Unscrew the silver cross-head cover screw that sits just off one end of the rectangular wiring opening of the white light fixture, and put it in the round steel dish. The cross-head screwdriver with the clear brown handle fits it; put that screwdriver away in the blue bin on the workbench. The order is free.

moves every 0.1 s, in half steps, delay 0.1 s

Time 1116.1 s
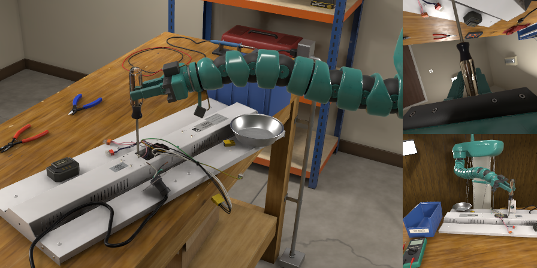C529 R464645557404529499501499400025e580632549

R509510495504480500500
R509510495504478500500
R509510493504476501500
R511510494506476502500
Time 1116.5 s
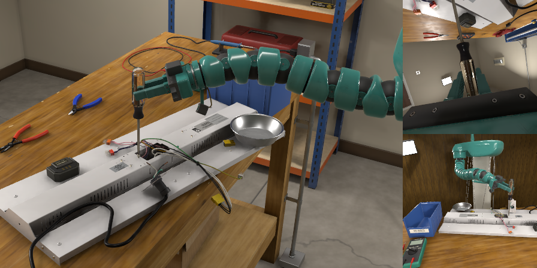C529 R465645556405527486515500401025e580634553

R512510492506476502500
R511512494506478502500
R510510496506482502500
R508510497504490500500
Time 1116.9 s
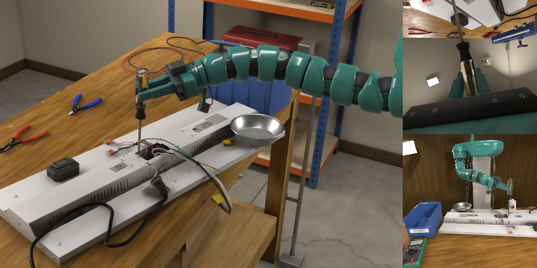C529 R467645555407523470531503405025e580633558

hold
hold
hold
R504506501
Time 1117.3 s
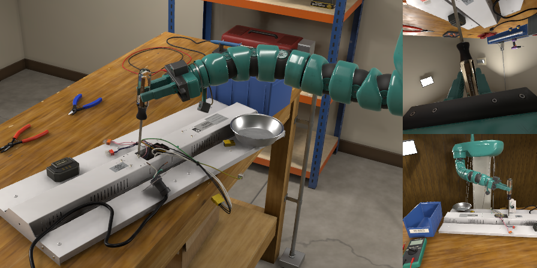C529 R468645555408522467535505407025e580633559

R507504503
R507496503
R502490501501502496500
R489488500499516493500
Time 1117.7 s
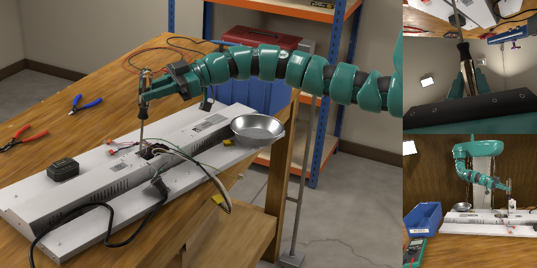C529 R469645555409523467535505406025e581634559

R478492500496530490500
R479494498497540490500
R486498503497546490500
R488498504497548492500
